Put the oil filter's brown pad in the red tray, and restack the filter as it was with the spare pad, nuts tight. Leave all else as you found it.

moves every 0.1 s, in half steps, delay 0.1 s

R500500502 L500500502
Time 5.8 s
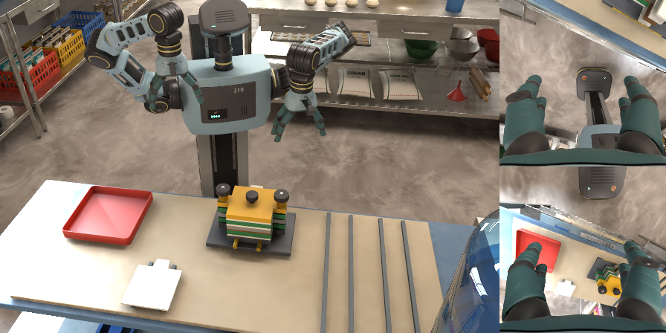C538 R445655519500600500597500522112t519434631i519566631m481566631r481434631e389636558 L529679515500600500403500478112t519566631i519434631m481434631r481566631e562640583

R500496502 L500496502
R500486502e502486498 L500486502e500488498
R500470502e502472498 L500472502e500472498
R501454504e500456498 L500454502e500456498
R499442504e504446499 L501442504e498446498
R499432504e506442501 L498432502e496444497
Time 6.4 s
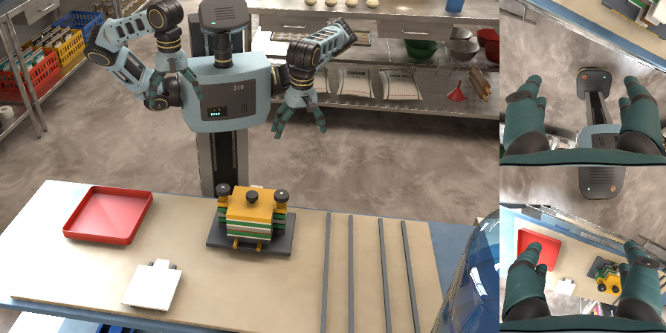C538 R445652519500600500597500522112t519434631i519566631m481566631r481434631e389632558 L529676515500600500403500478112t519566631i519434631m481434631r481566631e562637583

R500434502e506442501 L498434502e496444497
R500440502e504444499 L498438502e497446496
R500444502e502446498 L500444502e500446498
R500444502e502446498 L500444502e500446498
R500444502e502444498 L500444502e500446498
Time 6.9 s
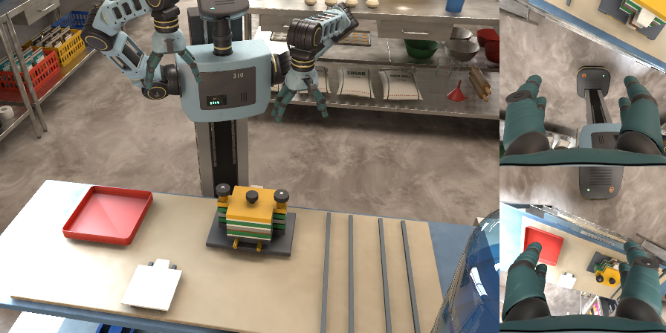C538 R445639519500600500597500522112t519434631i519566631m481566631r481434631e390621558 L529663515500600500403500478112t519566631i519434631m481434631r481566631e561625582

R500444502e502444498 L501444504e500444498
R498442502e502444500 L501442504e500444498
R498444502e500446498 L500444502e500444498
R499444504e500444498 L500444502e500444498
R501444504e500444498 L498444502e500444498
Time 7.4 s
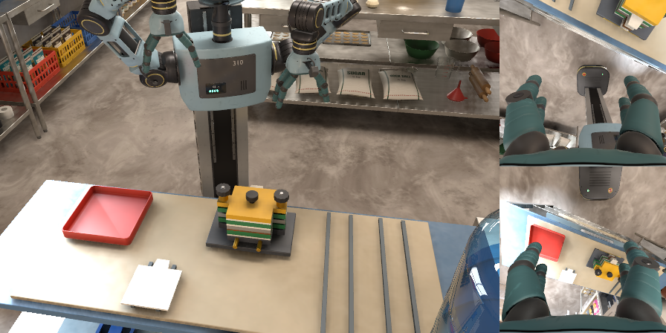C538 R444627519500600500597500522112t519434631i519566631m481566631r481434631e390609558 L529651515500600500403500478112t519566631i519434631m481434631r481566631e561614583

R500446502e500444498 L500446502e500444498
R500454502e496446499 L500454502e502446500
R500466502e496458497 L501466504e504458499
hold
hold
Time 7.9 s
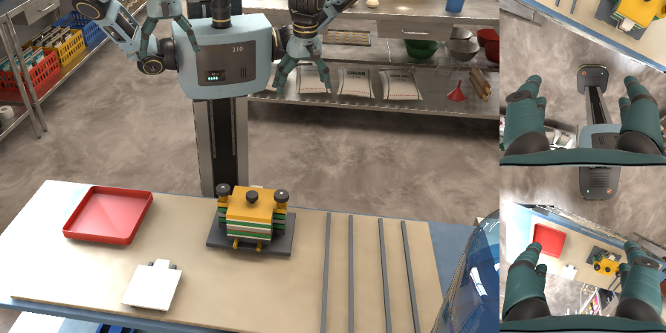C538 R444617519500600500597500522112t519434631i519566631m481566631r481434631e389598558 L529641515500600500403500478112t519566631i519434631m481434631r481566631e562603583

hold
hold
B501501500
B506505498
L500498502 B514511494
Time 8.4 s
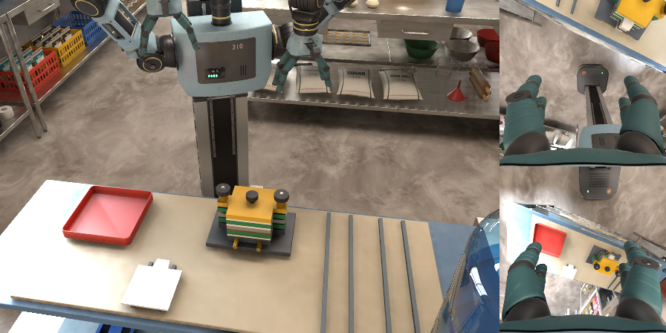C538 R445617519500600500597500522112t519434631i519566631m481566631r481434631e389597558 L529641515500600500403500478112t519566631i519434631m481434631r481566631e562601583

B524519490
B533526486
B541533483
B546537481
B550540479
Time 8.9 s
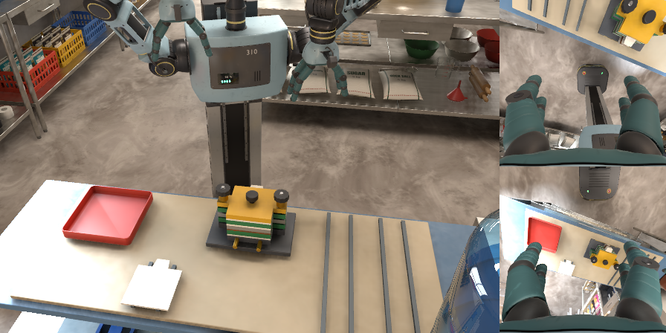C538 R456617508500600500598500518112t519434631i519566631m481566631r481434631e400597550 L540641500500600500402500482112t519566631i519434631m481434631r481566631e574602568

B553542478
B555543478
B554542478
B551540479
B546536481
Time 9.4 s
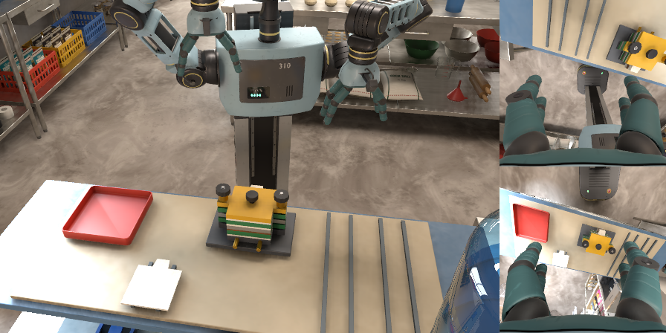C538 R474617486500600500599500510112t519434631i519566631m481566631r481434631e422597534 L558641472500600500401500490112t519566631i519434631m481434631r481566631e596601538

B540532483
B533526486
B525520490
B516513494
hold
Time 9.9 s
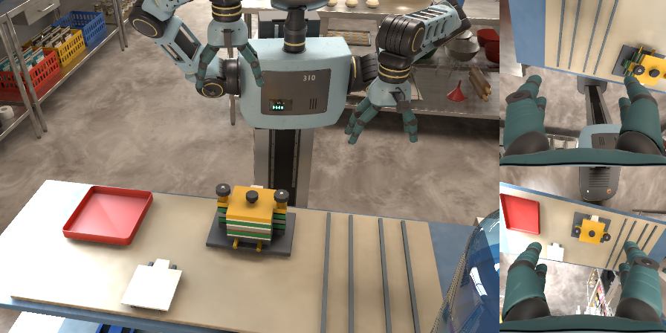C538 R485617472500600500600500505112t519434631i519566631m481566631r481434631e436597521 L568641453500600500400500495112t519566631i519434631m481434631r481566631e611601515

hold
hold
hold
hold
hold
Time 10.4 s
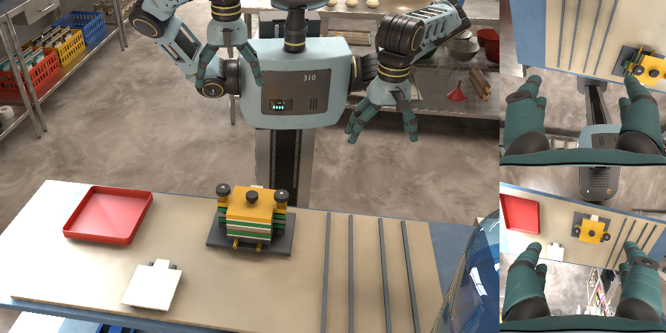C538 R485616472501600500600499505112t519434631i519566631m481566631r481434631e437597520 L567640453500600500400500495112t519566631i519434631m481434631r481566631e612601513

hold
hold
hold
hold
hold
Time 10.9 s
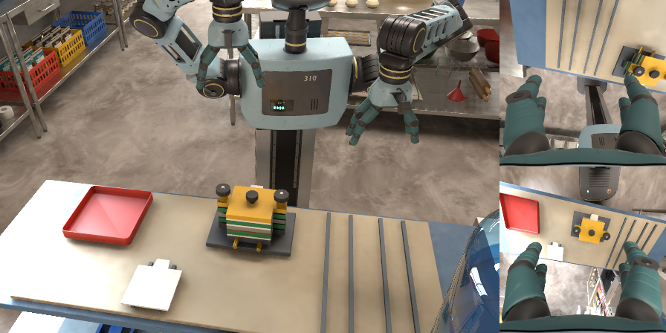C538 R485616472500600500600500505112t519434631i519566631m481566631r481434631e437597520 L568640453500600500400500495112t519566631i519434631m481434631r481566631e612601513

hold
hold
hold
R495498505498502500500
R482496504496506501500
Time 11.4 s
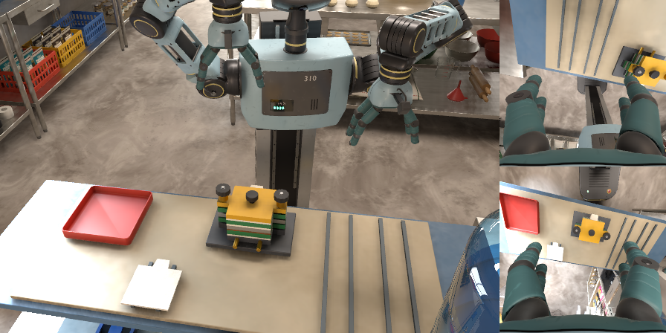C538 R485617471500600500600500505112t519434631i519566631m481566631r481434631e437597520 L568641453500600500400500495112t519566631i519434631m481434631r481566631e612601513

R462494503494512501500e485500520
R436490503492520503500e475500536
R410488506490526501500e464502551
R387488513488532502500e454508565
R368492522486538500500e444518576
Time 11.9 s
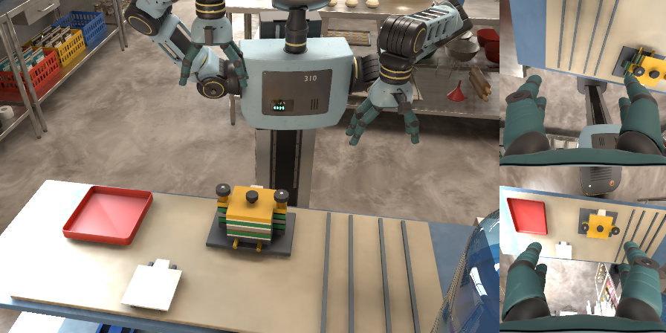C538 R474615472499600495600500493112t519434631i519566631m481566631r481434631e433597525 L568641453500600500400500495112t519566631i519434631m481434631r481566631e612601513

R351502530488542498500e437530585
R340516540489544491500e431544590
R337534546492542487500e427560590
R341556552496538482500e425578585
R357580549499532480500e427592574
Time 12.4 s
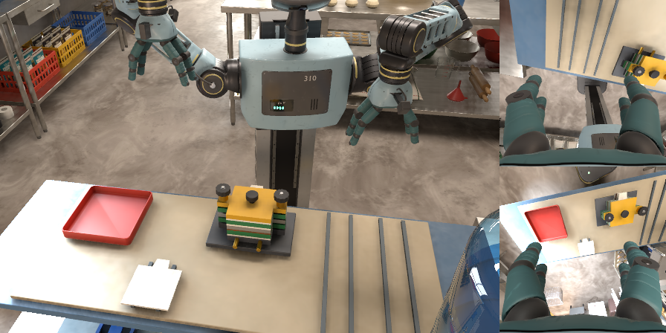C538 R444618478503599487593493465112t519434631i519566631m481566631r481434631e420604542 L568641453500600500400500495112t519566631i519434631m481434631r481566631e612602513

R383602542503522475500e431606558
R415620530507512475500e436616537
R451630513509500475500e443622514
R489632495509488477500e452622490
R526626482510478483500e463614465
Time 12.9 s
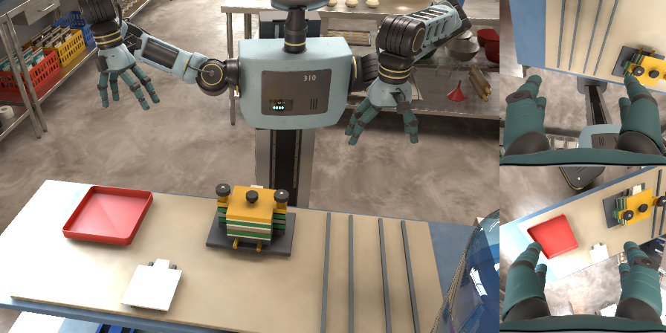C538 R423640484520597488586477454112t519434631i519566631m481566631r481434631e406626554 L567640453500600500400500495112t519566631i519434631m481434631r481566631e612602513

R559614472509468489500e472604441
R582598467506460497500e481586422
R598578465503454504500e492566412
R607562468501452510500e502544407
R606546476498452514500e510528406
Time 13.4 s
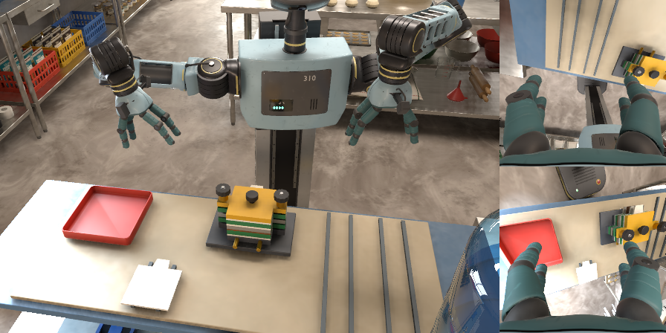C538 R436661478527596499593474475112t519434631i519566631m481566631r481434631e400646543 L567641453500600500400500495112t519566631i519434631m481434631r481566631e612602513

R599534483496454519500e515508413 Le500498498
R587524488495458523500e518494425
R576518494493464525500e520480435
R562512498493468525500e519476445
R548510500493474523500e516476457
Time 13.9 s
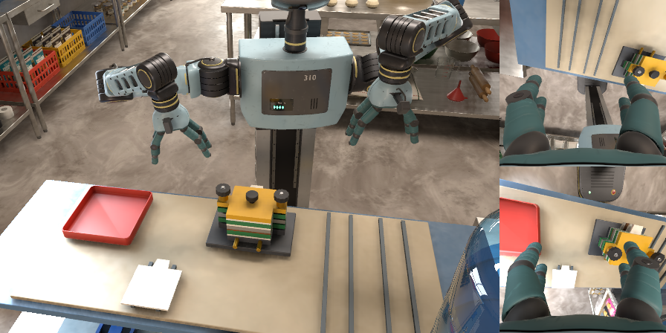C538 R454668474512599503599488505112t519434631i519566631m481566631r481434631e403648526 L567640453500600500400500495112t519566631i519434631m481434631r481566631e612601513

R534506501494480519500e516474468
R525502503496486513500
R514500502497492508500
hold
R502500502
